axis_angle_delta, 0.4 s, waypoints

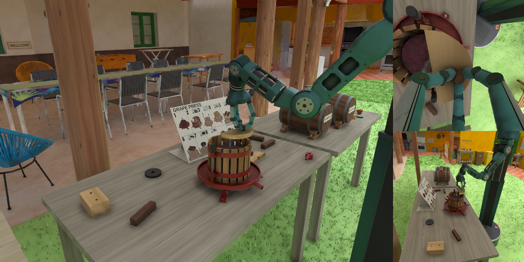R 336 -363 276, -12 20 -97, 5 98 20, 15, tips 0 -15 151, 14 8 151, -13 8 151. Base. Camera 787 550 619, -26 -91 -34, -96 28 -1

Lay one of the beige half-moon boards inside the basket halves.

position: 0.1 0.0 -3.2; rotation: -0.44 -0.80 0.41 0.5; gripper: 2.1; thumb: 0.0 2.7 -1.7; index: -3.2 -2.2 -2.7; middle: 3.1 -2.1 -2.7
base: 0.0 0.0 0.0
